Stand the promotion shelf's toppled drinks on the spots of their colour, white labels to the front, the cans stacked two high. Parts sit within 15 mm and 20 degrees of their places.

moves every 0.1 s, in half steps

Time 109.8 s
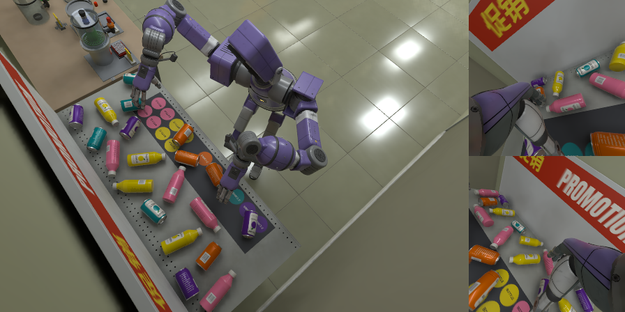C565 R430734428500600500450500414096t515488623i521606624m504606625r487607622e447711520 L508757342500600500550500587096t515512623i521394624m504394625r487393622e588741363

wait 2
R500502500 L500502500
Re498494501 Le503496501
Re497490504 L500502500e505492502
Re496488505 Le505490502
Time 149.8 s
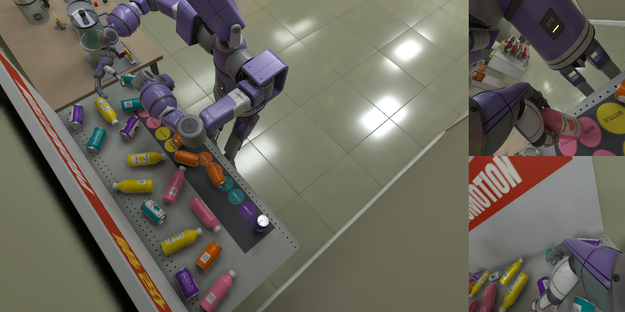C565 R385752448554549432416522450078t515500624i521593626m504593626r488593622e422719555 L436764455477596516433496426046t516484625i522423625m504423625r487429622e475715377

L495500507501462502500
L493500508501462502500
L493502508501462502500e508484489
L494502510501462502500
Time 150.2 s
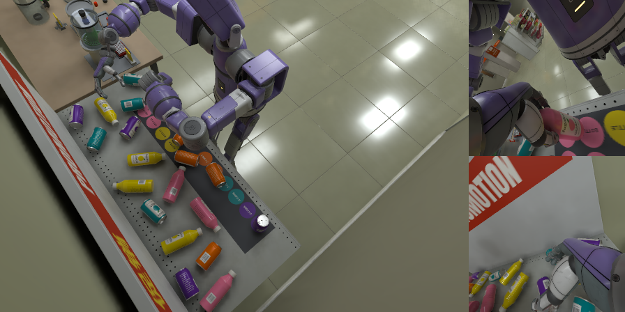C565 R385752448554549432416522450078t515500624i521593626m504593626r488593622e422719555 L435765457472596508457495410046t516484625i522423625m504423625r487429622e477713374

L494500510498462501500
L494500510500462500500
L491500509500462500500
L491502509500462500500
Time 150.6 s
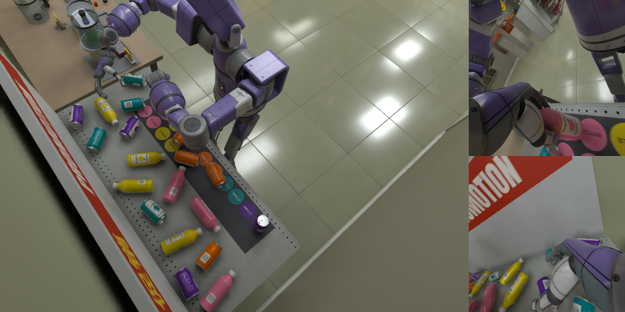C565 R385752448554549432416522450078t515500624i521593626m504593626r488593622e422719555 L433766459471596501481495402046t516484625i522423625m504423625r487429622e478708373

L491502509501462502500
L492502511501462502500
L492500511500462500500
L491500509500462500500
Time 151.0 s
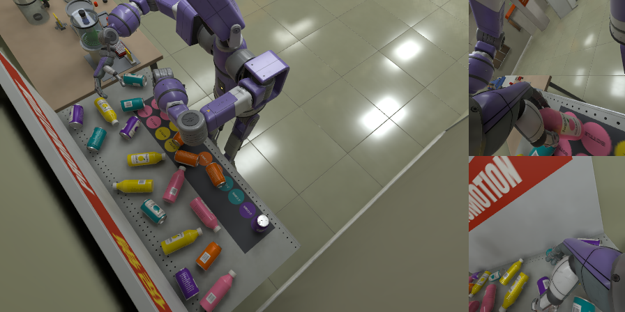C565 R385752448554549432416522450078t515500624i521593626m504593626r488593622e422719555 L431766461471595491514495401046t516484625i522423625m504423625r487429622e476704375

L491500509500462500500
L490500510502462499500
L491502509502464499500
L491502509500464500500e486508519
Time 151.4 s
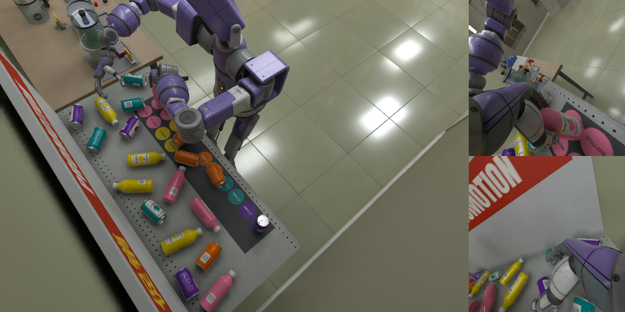C565 R385752448554549432416522450078t515500624i521593626m504593626r488593622e422719555 L429767462475596484540495409046t516484625i522423625m504423625r487429622e474706378

L490498510501466502500e484506520
L490498510503466501500e486510519
L493500508502470499500
L492498507500470500500
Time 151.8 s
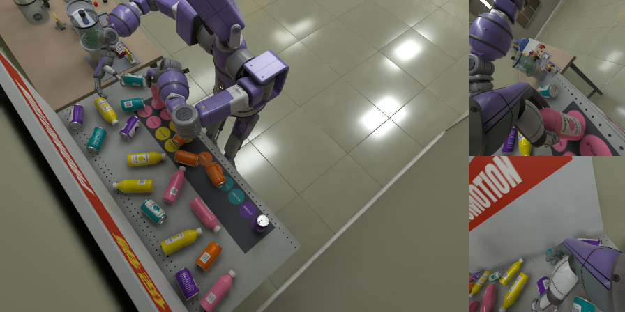C565 R385752448554549432416522450078t515500624i521593626m504593626r488593622e422719555 L427767464480596479561496421046t516484625i522423625m504423625r487429622e471708382

L492500507501472502500e490526519
L492500507503474501500e492542518
L492498507502476499500e493546520
L492498507500476500500e494548522
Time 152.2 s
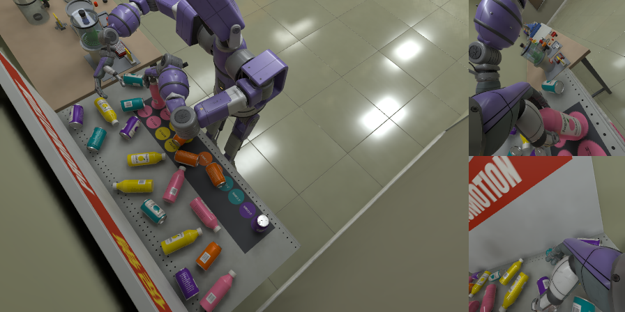C565 R385752448554549432416522450078t515500624i521593626m504593626r488593622e422719555 L425767465484596477576497435046t516484625i522423625m504423625r487429622e469716386

L495498507501478502500e497544523
L495500507503480501500t501471493e498540522
L494500506501482502500e497526520
L496500505501482502500
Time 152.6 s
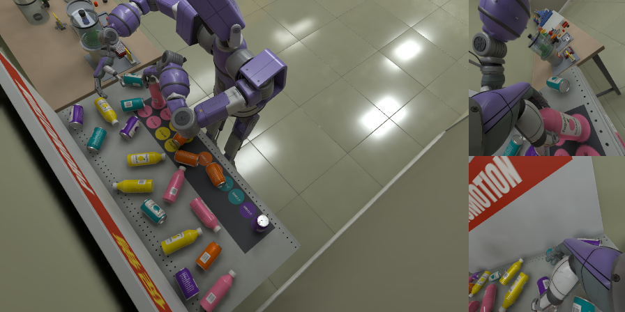C565 R385752448554549432416522450078t515500624i521593626m504593626r488593622e422719555 L424768467487596476585499448046t516484625i522423625m504423625r487429622e468724391

L496500505501484502500
L496500505501486502500
L497500502500486500500
L497502502502488499500
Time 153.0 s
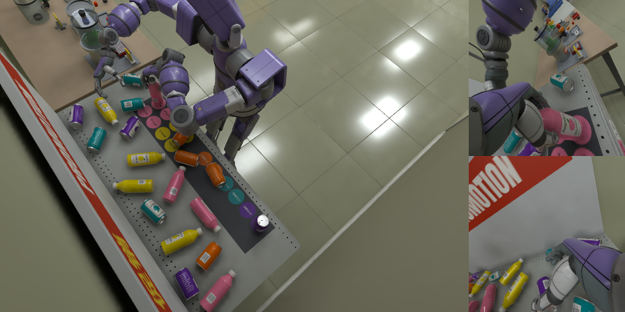C565 R385752448554549432416522450078t515500624i521593626m504593626r488593622e422719555 L424768467489596475590499456046t516484625i522423625m504423625r487429622e467726395

L497508504503490501500
L497512504501494502500
L498514501
L500516500500498500500e505522504
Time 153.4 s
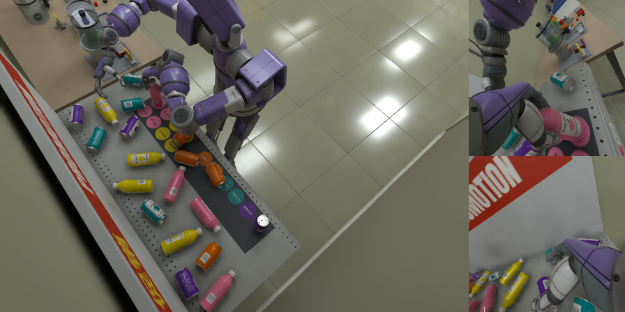C565 R385752448554549432416522450078t515500624i521593626m504593626r488593622e422719555 L423771468490597476592500461046t516484625i522423625m504423625r487429622e467728396

L500514500e506530503
L500510500e506524503
Le505512502
L500500500
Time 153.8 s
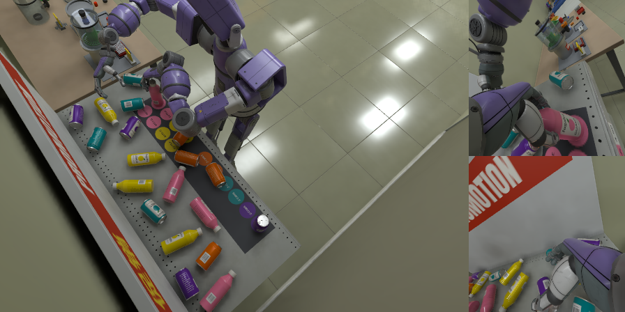C565 R385752448554549432416522450078t515500624i521593626m504593626r488593622e422719555 L423773468490597476592500462046t516484625i522423625m504423625r487429622e468733397

hold
hold
R493504499503506501500i500501500r500501500 Lt500477496i499513498m500508499
R483508498505512502500 L500502500500498500500t500492499i499504499m500503499
R473512497509518504500 Lt500501500i500499500m500499500r500499500
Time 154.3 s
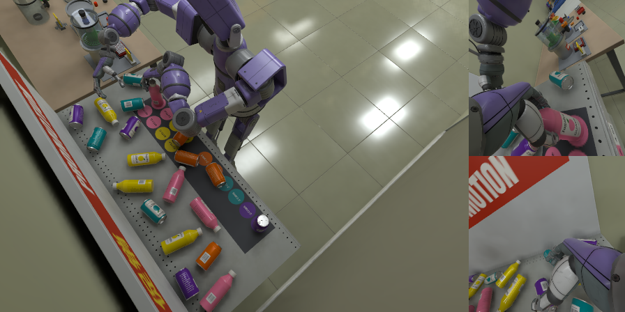C565 R383753448551550430414522454078t515500624i521593626m504593626r488594622e422719555 L423773468490597476593500462047t515485625i522423625m504422626r487429622e469733397

R466516496510524506500 Lt500501500i500499500m500499500r500498500
R460518495508526510500 Lt500501500i500499500m500499500r500497500
R458520494507526512500 L502498499t500501500m500499500r500498500
R457520492503528514500 L501490502t500504500i500496500m500496500r500495500
